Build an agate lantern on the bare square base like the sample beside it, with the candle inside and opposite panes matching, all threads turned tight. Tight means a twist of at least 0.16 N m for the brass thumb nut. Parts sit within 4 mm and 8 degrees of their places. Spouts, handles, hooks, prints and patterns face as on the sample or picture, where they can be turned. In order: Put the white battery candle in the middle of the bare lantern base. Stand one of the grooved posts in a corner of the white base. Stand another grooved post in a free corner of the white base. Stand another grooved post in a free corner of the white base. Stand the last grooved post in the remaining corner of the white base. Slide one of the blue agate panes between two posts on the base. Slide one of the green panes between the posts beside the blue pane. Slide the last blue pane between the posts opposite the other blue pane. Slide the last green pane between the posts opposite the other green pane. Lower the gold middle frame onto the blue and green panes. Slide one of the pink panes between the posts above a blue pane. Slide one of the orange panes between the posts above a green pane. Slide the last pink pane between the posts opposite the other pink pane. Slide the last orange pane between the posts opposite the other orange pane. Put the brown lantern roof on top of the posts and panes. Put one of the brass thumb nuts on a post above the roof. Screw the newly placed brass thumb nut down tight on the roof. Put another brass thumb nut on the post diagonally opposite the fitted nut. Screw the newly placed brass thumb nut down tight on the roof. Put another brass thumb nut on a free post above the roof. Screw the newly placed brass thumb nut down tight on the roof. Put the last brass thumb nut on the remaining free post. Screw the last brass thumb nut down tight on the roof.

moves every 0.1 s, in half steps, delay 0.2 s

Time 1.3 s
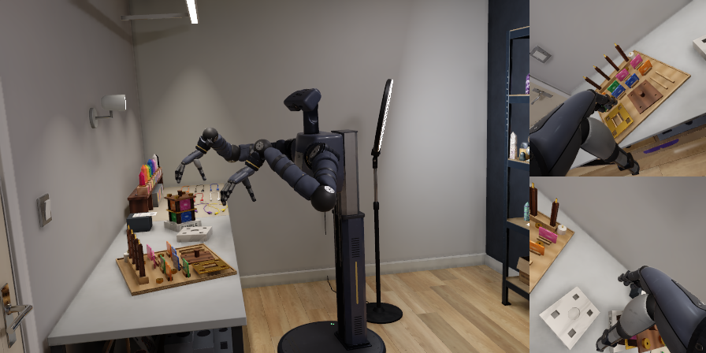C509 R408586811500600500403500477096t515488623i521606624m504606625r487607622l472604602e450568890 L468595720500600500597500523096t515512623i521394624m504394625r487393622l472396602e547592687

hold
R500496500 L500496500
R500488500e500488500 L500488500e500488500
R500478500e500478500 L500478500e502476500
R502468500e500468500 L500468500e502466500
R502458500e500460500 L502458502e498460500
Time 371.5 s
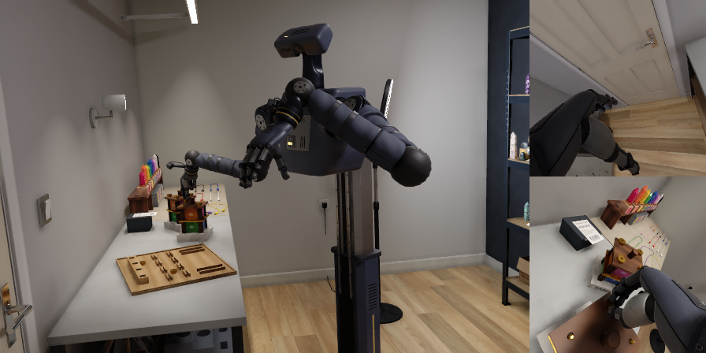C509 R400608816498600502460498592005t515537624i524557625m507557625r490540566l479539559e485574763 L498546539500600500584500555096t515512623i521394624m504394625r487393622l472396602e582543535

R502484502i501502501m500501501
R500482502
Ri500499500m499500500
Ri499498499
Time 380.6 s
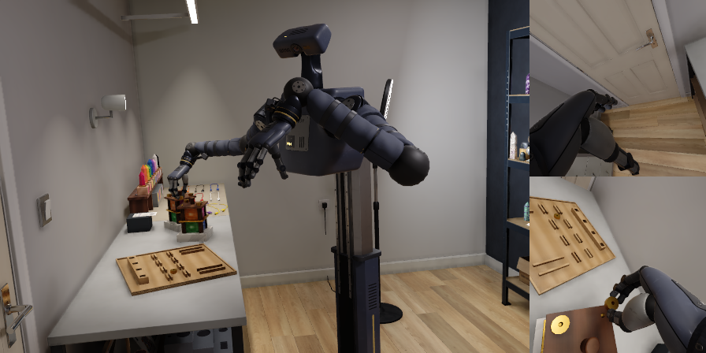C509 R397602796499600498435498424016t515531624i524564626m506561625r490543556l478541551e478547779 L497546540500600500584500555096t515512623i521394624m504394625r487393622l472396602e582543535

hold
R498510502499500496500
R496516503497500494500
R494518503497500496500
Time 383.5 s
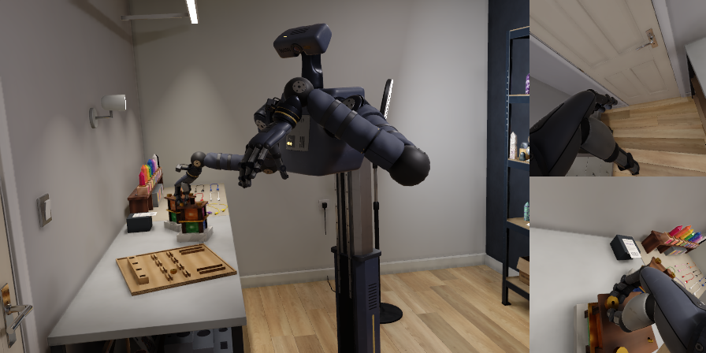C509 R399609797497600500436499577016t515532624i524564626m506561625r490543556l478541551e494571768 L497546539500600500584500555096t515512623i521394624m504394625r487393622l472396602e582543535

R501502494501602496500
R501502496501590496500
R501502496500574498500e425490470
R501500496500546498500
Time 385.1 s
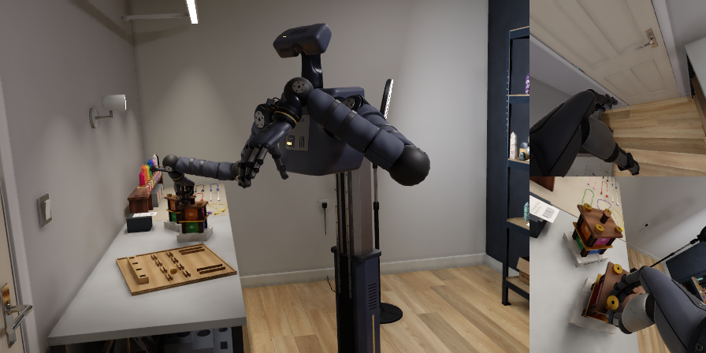C509 R399609796501600501525499597025t516527624i524569626m507565625r490543556l478541551e473573758 L497546539500600500584500555096t515512623i521394624m504394625r487393622l472396602e582543535

R503506504500410500500r500499504l500499504e588498539
R503506506500400500500i499499499r500499503l500499503
R501502506500398502500r500500502l500500502
R498500504500398502500e571466541
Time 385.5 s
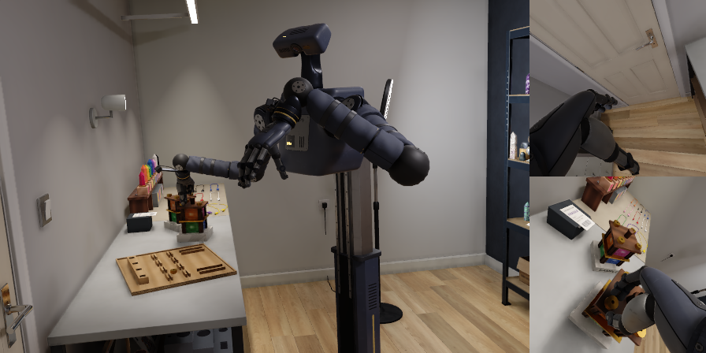C509 R399609796500600501471499596027t515526624i524568625m507567625r490541560l478540555e489573766 L497546539500600500584500555096t515512623i521394624m504394625r487393622l472396602e582543535

R496500501500398500500r500500502l501500502
R496498501500404500500r500500502
R498498502500412502500i501498500l500500502
R498500500498416502500l500500501
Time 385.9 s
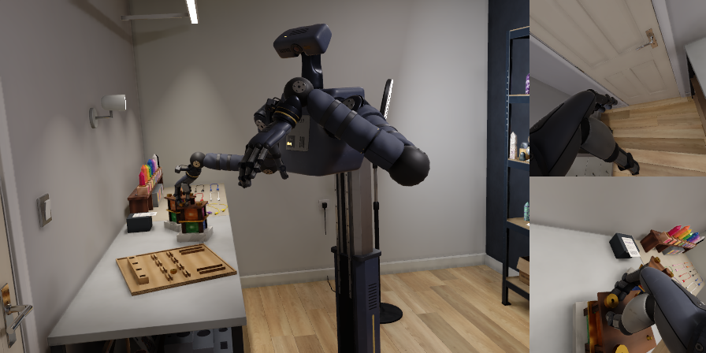C509 R399610797500600501413499549027t515526624i523569625m507567625r490541563l479539557e501564775 L497545540500600500584500555096t515512623i521394624m504394625r487393622l472396602e581543535

R496500499498418500500i501497500r500499501
R496500499500418500500i500496500
R496500499500412502500
R496500498500408502500
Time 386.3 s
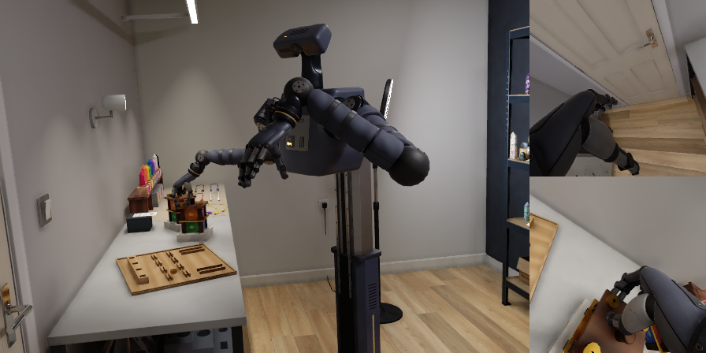C509 R398610797500600500401500488027t515526624i524569626m507567625r490541564l478539558e496556779 L497545540500600500584500555096t515512623i521394624m504394625r487393622l472396602e582543535

R499500496500418500500
R498498498500434500500i499498500
R498496500502460502500i499501500r500500501
Rl500500501
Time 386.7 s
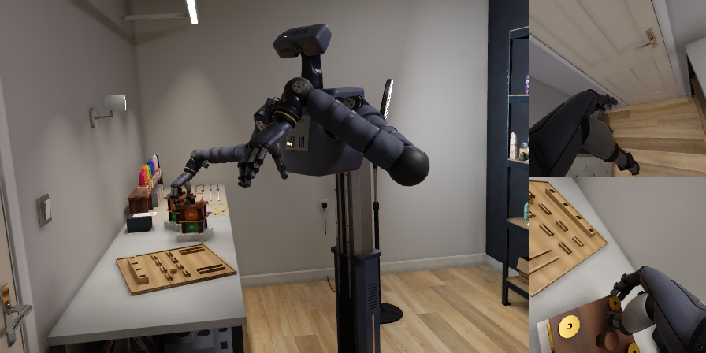C509 R398610797499600499427499432026t515526624i524566626m507567625r490540564l478539558e479552777 L497545540500600500584500555096t515512623i521394624m504394625r487393622l472396602e582543535

R504500501
R504500501500500498500r500500501
hold
hold
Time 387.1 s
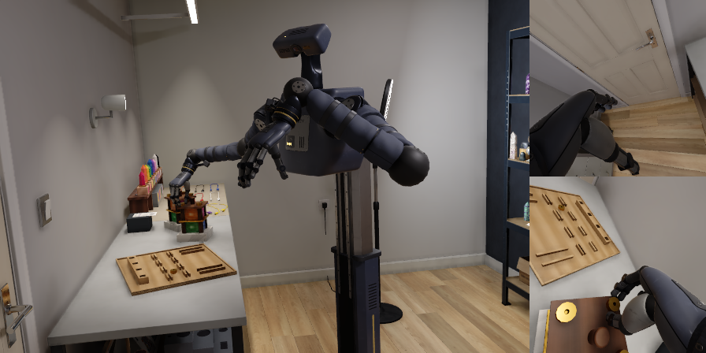C509 R398609797498600500435499424026t515526624i523567626m507567625r490540565l478539559e477551777 L497546539500600500584500555096t515512623i521394624m504394625r487393622l472396602e581543535

R496502499498500500500t500503500i500496500m500497500
R496500498t500505500i500494500m500495500
Rt500505500m500495500
Rt500501500i500499500m499500500
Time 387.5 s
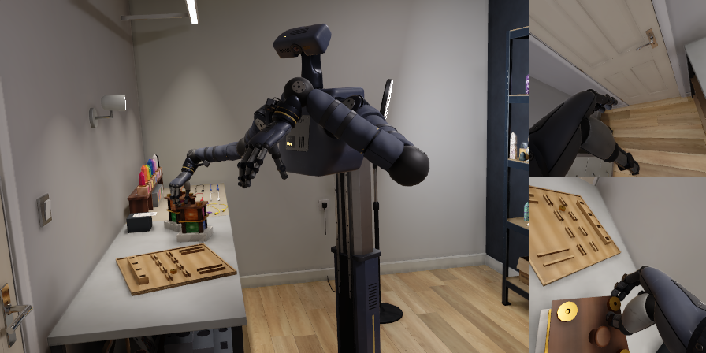C509 R397610796499600499436498423024t515527624i523565626m507566625r490540566l478539559e476550777 L497546539500600500584500555096t515512623i521394624m504394625r487393622l472396602e581543535

Rt501506498i500498499m500499499r500500499l501500499
R500500500500504500500t501510497i500496498m500497498r500500497l501500497
R500502500500526500500t501512497i499494498m500496498
R500500498500552500500t501510497r500500497
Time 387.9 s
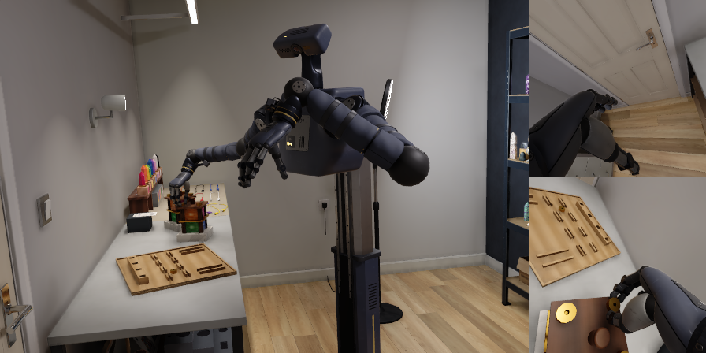C509 R397610796499600499435498424020t515529624i523563626m506564625r490540566l479539559e476551777 L497545540500600500584500555096t515512623i521394624m504394625r487393622l472396602e581543535

R502498498500572500500t501511498m500496499r500500497l501500498
R502500500500584502500t502511497l501501498
R502500500500586502500i499494498r500500497l500500498e572534491
R502500498500586500500r500500497l500500498e550552474
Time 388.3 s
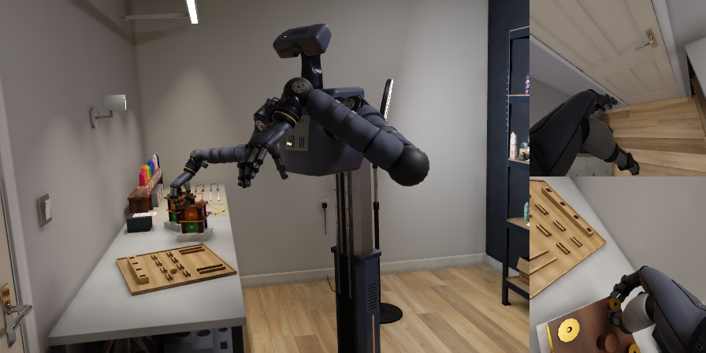C509 R397610796499600499410499457018t514530624i523563625m506563625r490540562l479539556e492556778 L497545540500600500584500555096t515512623i521394624m504394625r487393622l472396602e581543535

R500500498500586500500e530554468
R498500498500588500500m499495498r500501497l500501498
R498500498500590500500
R500500498500596500500
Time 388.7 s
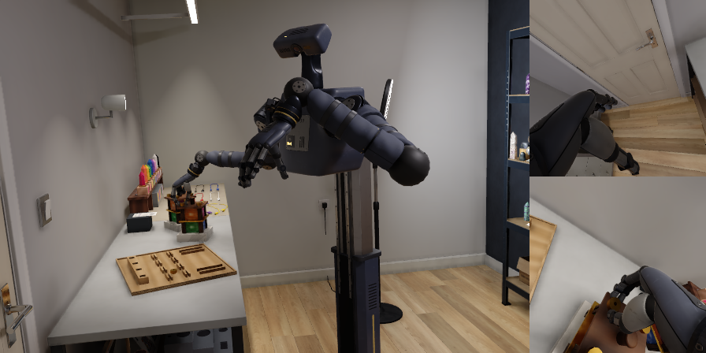C509 R398610796498600500402498521018t515530624i523563625m507563625r491540559l479540553e500566773 L497545540500600500584500555096t515512623i521394624m504394625r487393622l472396602e582543535

R500500498500600500500r499501499l500501499
R498500498500602500500
R498500498500604498500
R498500498500604498500r500502499l500501499
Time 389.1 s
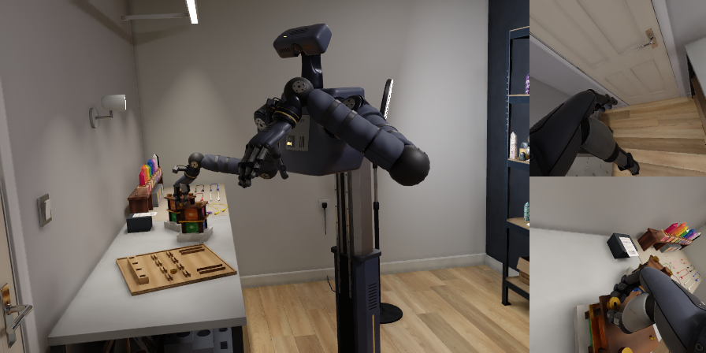C509 R398610796498600501441498580018t515530624i523563625m506563625r490541557l478541552e491575764 L497545540500600500584500555096t515512623i521394624m504394625r487393622l472396602e582543535

R498500498500602498500
R498498498498586498500e411486467
R500498498499566496500
R500498500501538496500
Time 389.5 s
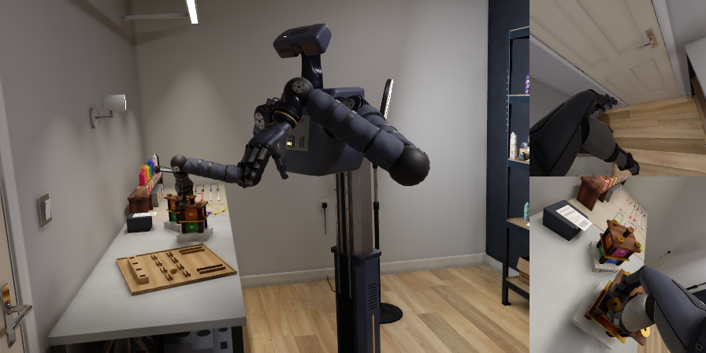C509 R397610796499600502512498599018t515530624i523563625m506563625r490543556l478542551e472576754 L497546539500600500584500555096t515512623i521394624m504394625r487393622l472396602e582543535

hold
R502498498498502500500
hold
hold
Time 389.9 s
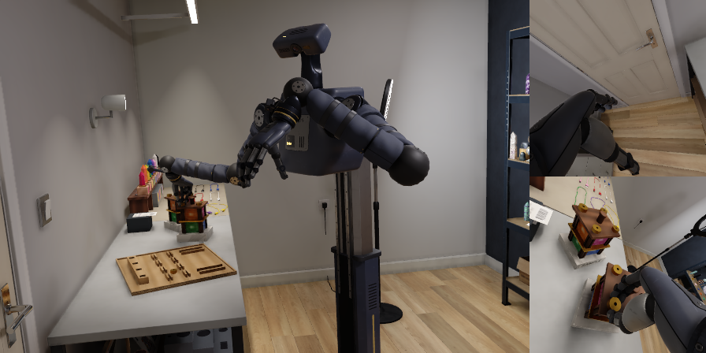C509 R397610796501600503535497594018t515530624i523563625m506563625r490543556l478542551e466574753 L497546540500600500584500555096t515512623i521394624m504394625r487393622l472396602e582543535

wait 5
R502496498
hold
R502496498
hold
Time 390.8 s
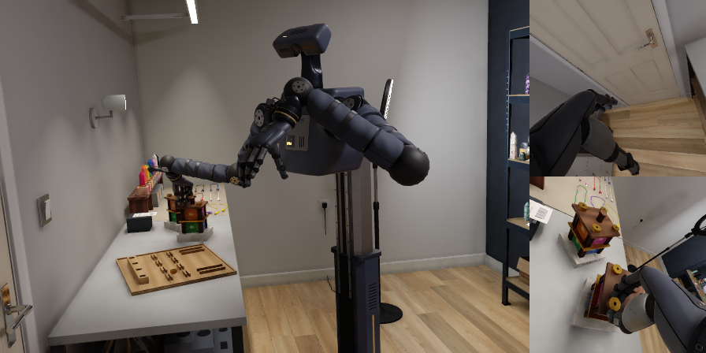C509 R398610796501600502535498594018t515530624i523563625m506563625r490543556l478542551e466574753 L497545540500600500584500555096t515512623i521394624m504394625r487393622l472396602e582543535

hold
R502496498
hold
R502496500
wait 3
R504494499
hold
hold
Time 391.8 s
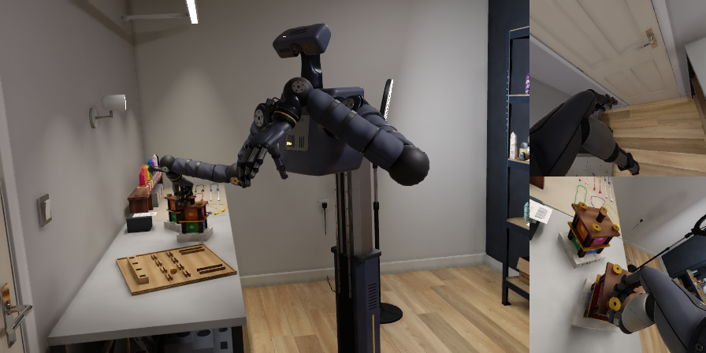C509 R398609796501600502535498594018t515530624i523563625m506563625r490543556l478542551e467575753 L497545540500600500584500555096t515512623i521394624m504394625r487393622l472396602e582543535

hold
hold
R502496500500498500500
hold
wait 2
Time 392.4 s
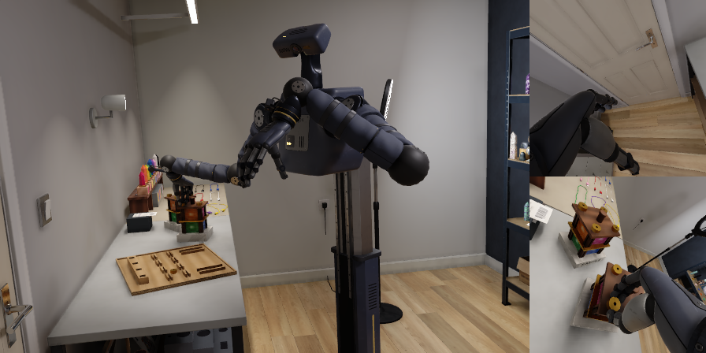C509 R398609796501600502534498594018t515530624i523563625m506563625r490543556l478542551e467575753 L497545540500600500584500555096t515512623i521394624m504394625r487393622l472396602e582543535

hold
R502494498
Rt500510497
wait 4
R502494500
R500494500500502500500
hold
hold
hold
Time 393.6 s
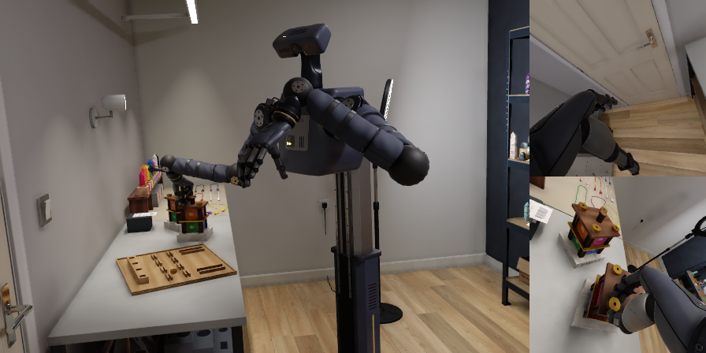C509 R398609796501600501535498594018t515530624i523563625m506563625r490543556l478542551e467574753 L497545540500600500584500555096t515512623i521394624m504394625r487393622l472396602e582543535

R504494499502500502500
hold
hold
hold
hold
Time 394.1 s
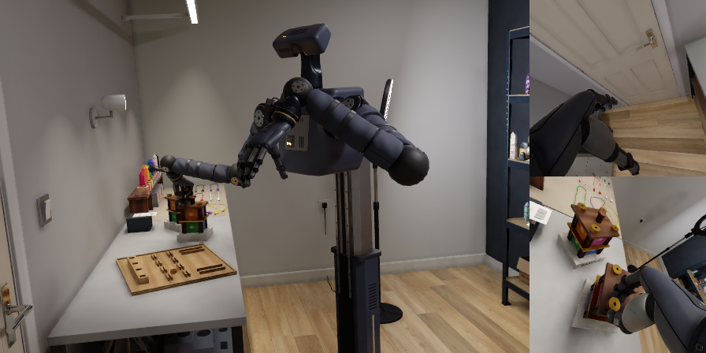C509 R398609796500600502535498594018t515530624i523563625m506563625r490543556l478542551e467575753 L497545540501600500584500555096t515512623i521394624m504394625r487393622l472396602e582543535

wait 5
R502494498498500500500
hold
hold
hold
hold
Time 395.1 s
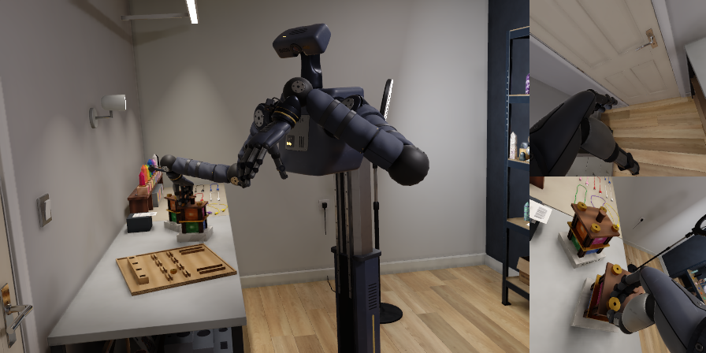C509 R398609796500600501535499594018t515530624i523563625m506563625r490543556l478542551e467575753 L497545540501600500584500555096t515512623i521394624m504394625r487393622l472396602e582543535

hold
R500494500500498500500
hold
hold
R502494498
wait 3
R504494497502500500500
hold
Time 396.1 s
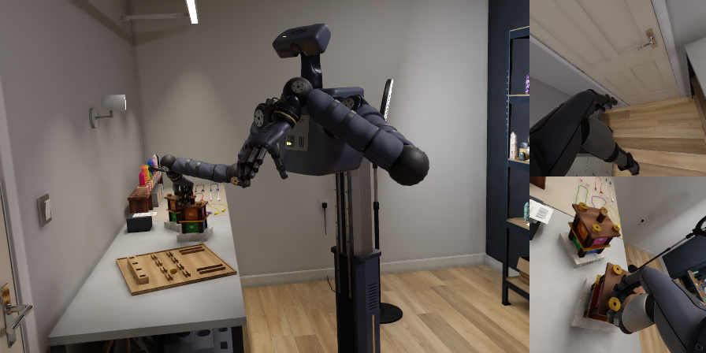C509 R398609796500600501534499594018t515530624i523563625m506563625r490543556l478542551e467575753 L497545540501600500584500555096t515512623i521394624m504394625r487393622l472396602e582543535

hold
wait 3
R500494500500502500500t499510497
hold
hold
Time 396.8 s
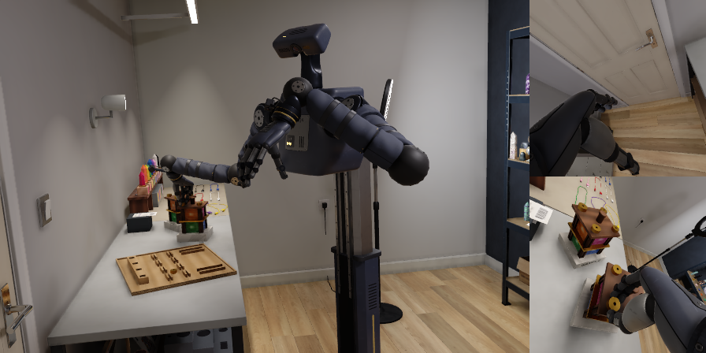C509 R398609796501600502534498594018t515530624i523563625m506563625r490543556l478542551e467575753 L497545540501600500584500555096t515512623i521394624m504394625r487393622l472396602e582543535

hold
R502494498
R504494497
hold
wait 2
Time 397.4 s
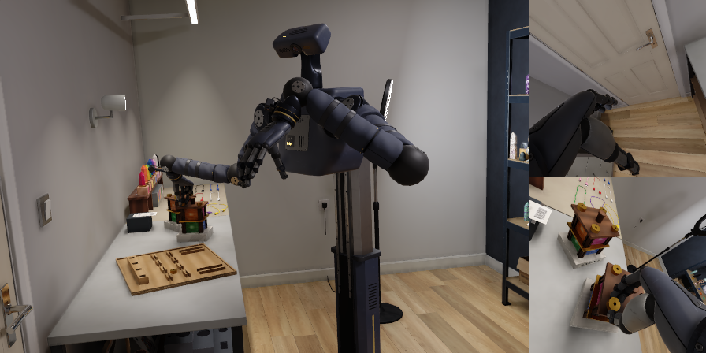C509 R398609796501600502535498594018t514530624i523563625m506563625r490543556l478542551e467575753 L497545540501600500584500555096t515512623i521394624m504394625r487393622l472396602e582543535

hold
R502494498
hold
hold
R502492498
hold
Rt501510498
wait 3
R502494498500498500500
hold
hold
R500494500500498500500t500505499i500497499m500498499
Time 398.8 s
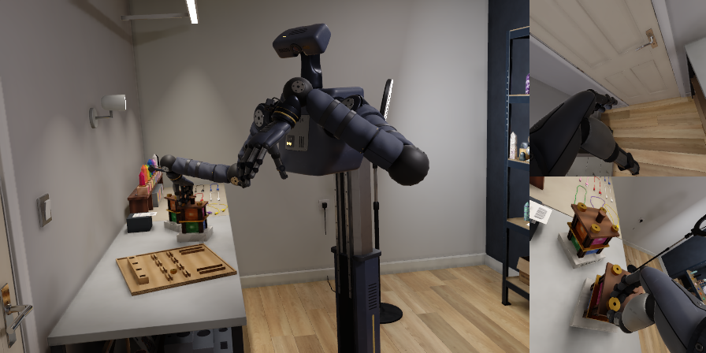C509 R398609796501600502534498594018t515530624i523563625m506563625r490543556l478542551e467575753 L497545540501600500584500555096t515512623i521394624m504394625r487393622l472396602e582543535

R500494500500494500500t499500500i500499500m500499500
R502494498500492500500t500499500i500502500m500502500
R502494498500494500500t500498500i500503500m500503500
R502498498500494500500t500498500m500503500
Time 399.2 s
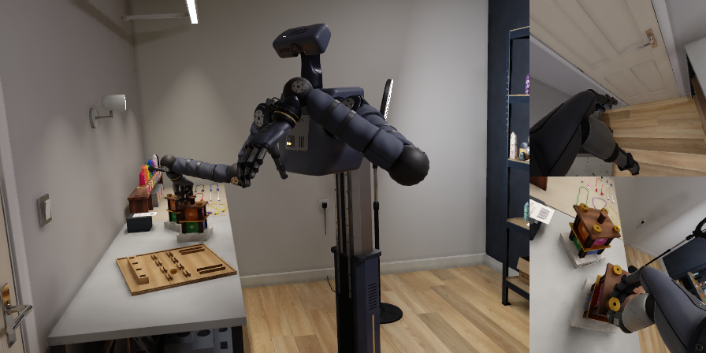C509 R398609796501600502531498595020t514529625i524564625m506563625r490543556l478542551e468575753 L497545540500600500584500555096t515512623i521394624m504394625r487393622l472396602e582543535

R502500500500490500500t500497500
R500496500498478500500t500498500i500501500r500499502l500500503
R500492498500462500500t501499500m500501500r500498506l500499504
R502500500500436500500r500498504l501497506e565506530
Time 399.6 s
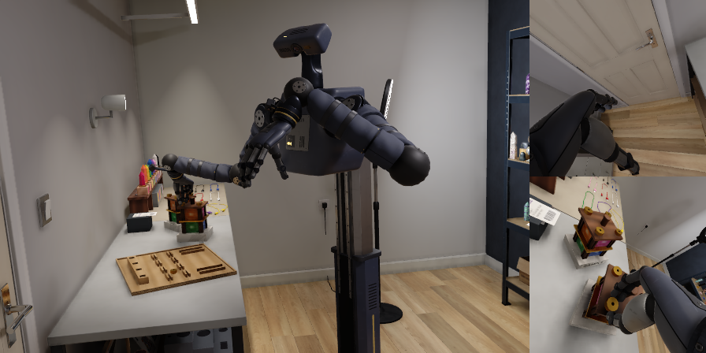C509 R398608796500600502524498597025t514526625i524566625m506566625r490543556l478542551e471575755 L497546539500600500584500555096t515512623i521394624m504394625r487393622l472396602e582543535

R502508502500412500500r500498506l500498503
R502506502500400500500r500499505l500500502
R502502500500398500500l501499503
R500500502500398502500l501499503e575470546
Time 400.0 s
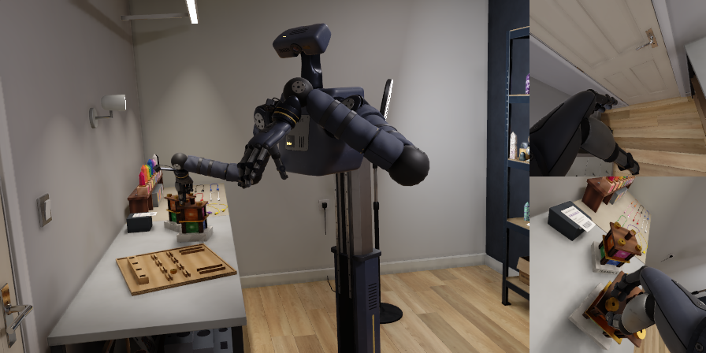C509 R398609796500600502471498596026t515526625i524567625m506567625r490540562l478540556e487576762 L497546539500600500584500555096t515512623i521394624m504394625r487393622l472396602e582543535

R500500502498398502500r500500501
R500498502498402502500r500500501
R500498502500406502500
R500500502500408502500
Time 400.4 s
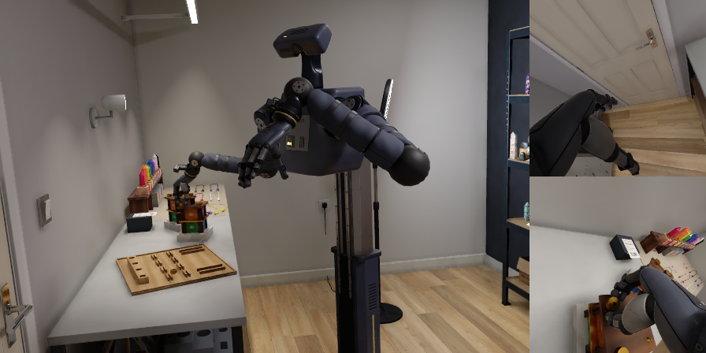C509 R398609796500600501413499549026t515526625i524567625m506567625r490540566l479539559e499568771 L497546539500600500584500555096t515512623i521394624m504394625r487393622l472396602e582543535

R498500502500410502500
R498500502498410500500e448476510
R498500502500406500500
R496498499500410502500
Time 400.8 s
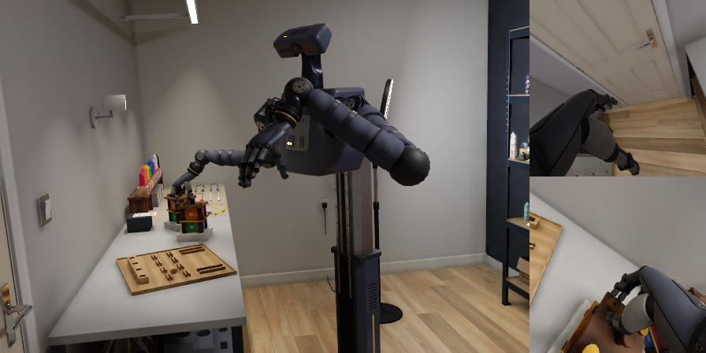C509 R398609796499600500402499482026t515526625i524567625m506567625r490540566l479539559e494560776 L497545540500600500584500555096t515512623i521394624m504394625r487393622l472396602e582543535

R498498500500422502500
R500498500500446500500
R500498500500474500500
hold
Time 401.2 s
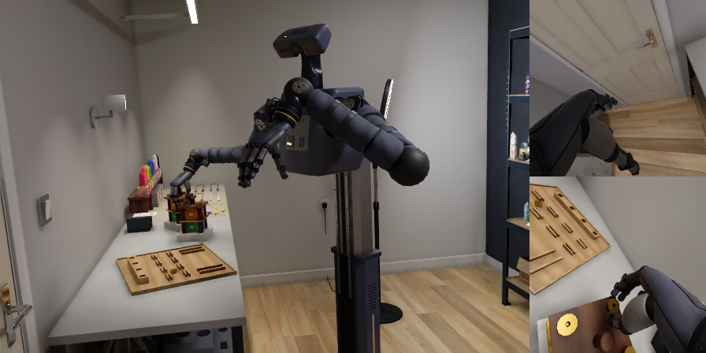C509 R398609796498600499431498428026t515526625i524567625m506567625r490540566l479539559e478553776 L497546540500600500584500555096t515512623i521394624m504394625r487393622l472396602e582543535

R502500500
hold
hold
hold
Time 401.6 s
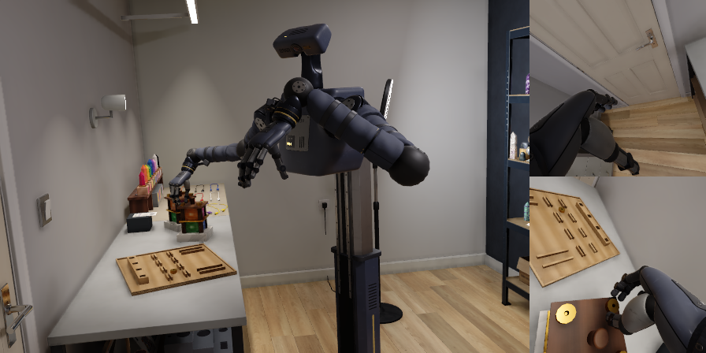C509 R398608796499600499436498423026t515526625i524567625m506567625r490540566l479539559e476552776 L497546539500600500584500555096t515512623i521394624m504394625r487393622l472396602e582543535

R500502502
R500502502
hold
hold
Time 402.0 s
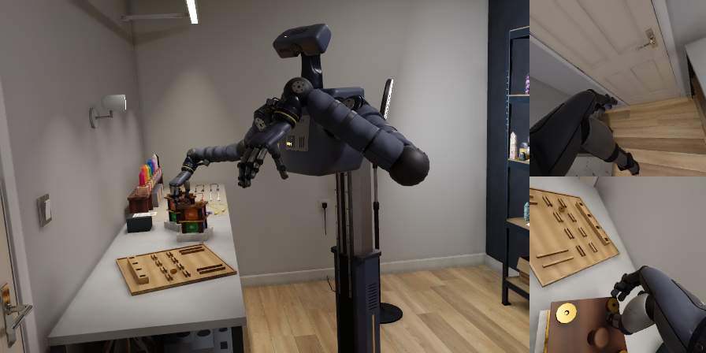C509 R398609797499600499435498424026t515526625i524567625m506567625r490540566l479539559e476552776 L497546539500600500584500555096t515512623i521394624m504394625r487393622l472396602e582543535

R500502500t500506500i500495500m501496500
R502504500
Rt500506500m500496500
Rt500502499i500499500m499500500
Rt501506498i499497499m500498499r500500499l500500499
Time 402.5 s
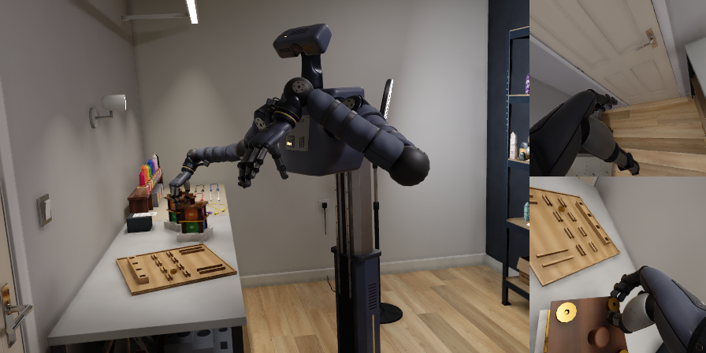C509 R398609797498600499435498424020t515529625i524564626m506564625r490540566l479539559e476552776 L497546539500600500584500555096t515512623i521394624m504394625r487393622l472396602e582543535

R500502500500504498500t501510496i499495498m500496498r500500497l500500497
R500502498500526498500t501511497l501500497
R500502498500552500500i499494498r500500497
R502500500500574500500t502511497m500496499r500500497l501501498
R504500501500590500500l501501498
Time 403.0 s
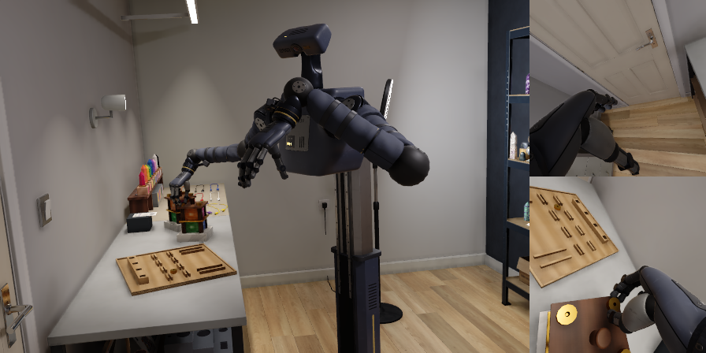C509 R398610797499600499426499433018t515530624i523563625m506563624r490540563l479539557e483556776 L497546540500600500584500555096t515512623i521394624m504394625r487393622l472396602e582543535

R502500498500596502500r500500497l500500498e568562472
R502500498500594502500r500500497l500500498e544570457
R500500500500594500500
R500500500500594500500r500501497l500501498
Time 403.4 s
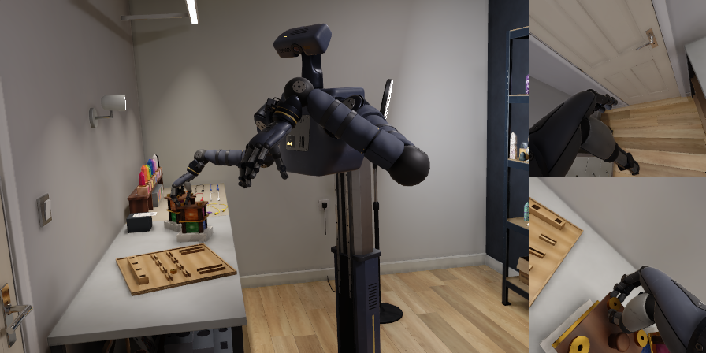C509 R398609796499600500400499493018t515531624i524564625m506563625r490540560l479540554e497567772 L497545540500600500584500555096t515512623i521394624m504394625r487393622l472396602e582543535

R500500498500596500500e485546458
R500502498500600500500
R498502500500602500500
R498500500500604498500r499501499l500501499
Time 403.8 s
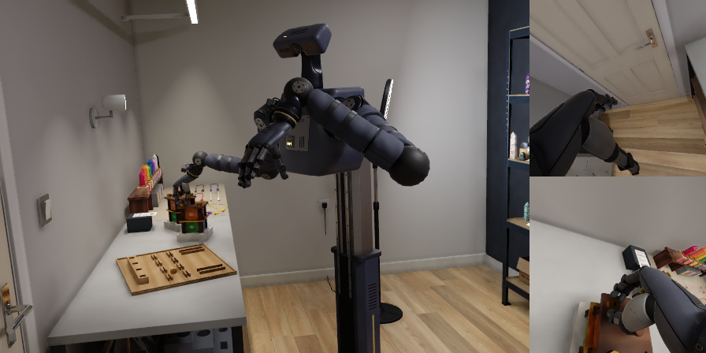C509 R398609796499600500420499560018t515531624i524564625m506563625r490541557l479541552e495577763 L497546539500600500584500555096t515512623i521394624m504394625r487393622l472396602e582543535

R500500498500604498500
R500500500500602498500
R498500500500594498500t501510498r500502499e410484466
R500500500500578498500
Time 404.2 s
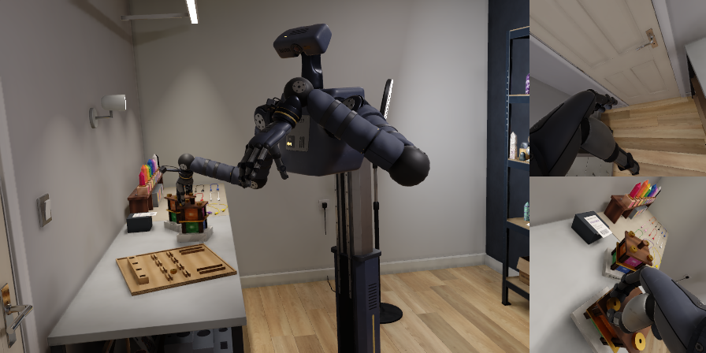C509 R398609796499600501486498599018t515531624i524564625m506563625r490542557l478541551e477580752 L497546539500600500584500555096t515512623i521394624m504394625r487393622l472396602e581543535

R500500500500552498500
hold
hold
R502500500500500500500
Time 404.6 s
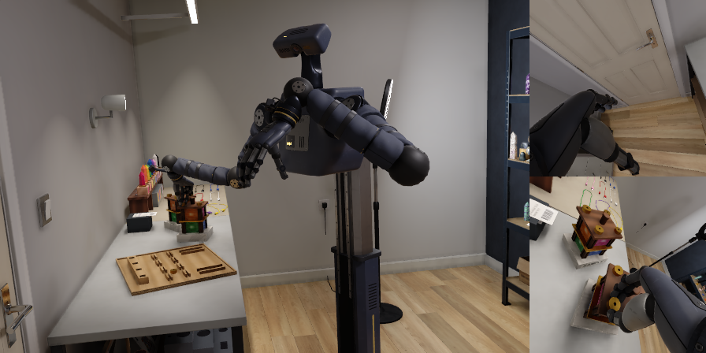C509 R398609796500600502535498594018t515531624i524564625m506563625r490543556l478542551e465577748 L497546539500600500584500555096t515512623i521394624m504394625r487393622l472396602e582543535

hold
hold
R500500500500496500500t500505498i500497499m500498499
R502500500498494500500t500499500i500499500m500499500
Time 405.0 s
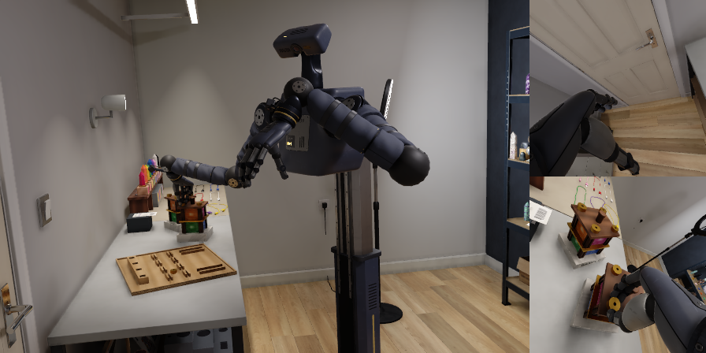C509 R398609796500600502535498594018t515531624i524564625m506563625r490543556l478542551e465577748 L497546539500600500584500555096t515512623i521394624m504394625r487393622l472396602e582543535

R502500500498494500500t500498500i500502500m500502500
R500500500500494500500t500497500i500503500m500503500
R500500500500492500500m500503500
R500498500500490500500
